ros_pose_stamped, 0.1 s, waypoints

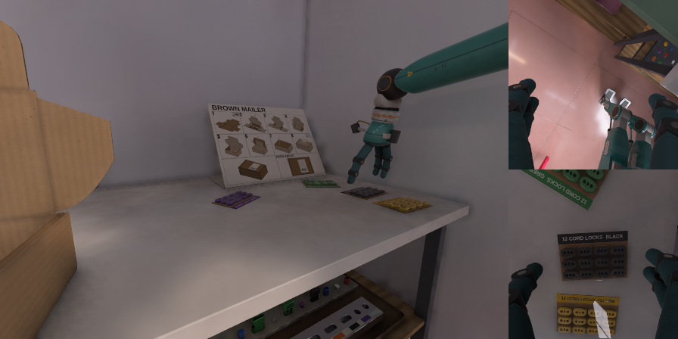R 539 -598 833, 20 0 -98, 7 -100 2, 120, tips 0 -69 145, 12 68 147, -12 68 146. L 277 454 913, 7 3 -100, 50 -87 1, 126, tips 0 75 145, 12 -74 147, -12 -74 147. Base. Camera 176 -44 954, 86 -47 -18, -48 -88 0
right_pose: {position: {x: 0.5386, y: -0.5983, z: 0.8334}, orientation: {x: 0.994, y: 0.033, z: 0.101, w: 0.005}}
right_gripper: {position: 0.1203}
right_thumb: {thumb_x: 0.0000, thumb_y: -0.0693, thumb_z: 0.1454}
right_index: {index_x: 0.0115, index_y: 0.0681, index_z: 0.1466}
right_middle: {middle_x: -0.0115, middle_y: 0.0680, middle_z: 0.1463}
left_pose: {position: {x: 0.2766, y: 0.4542, z: 0.9134}, orientation: {x: -0.965, y: -0.260, z: -0.037, w: 0.005}}
left_gripper: {position: 0.1261}
left_thumb: {thumb_x: 0.0000, thumb_y: 0.0753, thumb_z: 0.1452}
left_index: {index_x: 0.0115, index_y: -0.0741, index_z: 0.1468}
left_middle: {middle_x: -0.0115, middle_y: -0.0738, middle_z: 0.1467}
base: {forward: 0.0000, left: 0.0000, turn_left: 0.000}

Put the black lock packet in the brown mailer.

right_pose: {position: {x: 0.5402, y: -0.5989, z: 0.8150}, orientation: {x: 0.994, y: 0.030, z: 0.101, w: 0.002}}
right_gripper: {position: 0.1201}
right_thumb: {thumb_x: 0.0000, thumb_y: -0.0690, thumb_z: 0.1453}
right_index: {index_x: 0.0115, index_y: 0.0669, index_z: 0.1467}
right_middle: {middle_x: -0.0115, middle_y: 0.0680, middle_z: 0.1464}
left_pose: {position: {x: 0.2768, y: 0.4536, z: 0.9135}, orientation: {x: -0.965, y: -0.259, z: -0.038, w: 0.005}}
left_thumb: {thumb_x: 0.0000, thumb_y: 0.0752, thumb_z: 0.1453}
left_index: {index_x: 0.0115, index_y: -0.0736, index_z: 0.1467}
left_middle: {middle_x: -0.0115, middle_y: -0.0737, middle_z: 0.1468}
base: {forward: -0.0002, left: 0.0003, turn_left: 0.000}
